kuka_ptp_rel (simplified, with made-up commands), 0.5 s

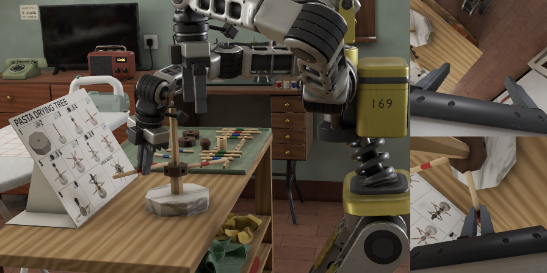R joints 95 -17 -100 53 -94 88 -162, 491 116 923, 21 -15 -97, -77 58 -26, 9. L joints 5 117 22 115 -53 101 -122, 300 345 1135, 0 0 -100, -42 91 0, 110. Torso joints 379. Base. Camera -19 1634 1391, 22 -95 -24, -98 -22 -4

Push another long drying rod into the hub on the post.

R: PTP_REL {A1 -1.35, A2 -1.16, A3 -0.72, A4 -2.29, A5 -0.76, A6 -1.53, A7 -0.72}
R: GRIP(0.0)
